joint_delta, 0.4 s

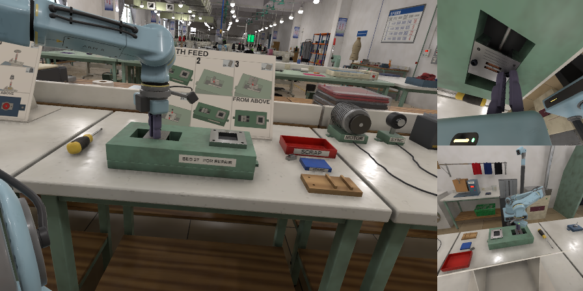R joints -44 67 -86 103 39 97 142, 562 -22 76, 0 -1 -100, -75 -67 0, 7. Torso joints 436. Base. Camera -56 -173 298, 93 -1 -36, 3 -100 8

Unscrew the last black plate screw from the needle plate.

R529389630492455345087493 B500500500
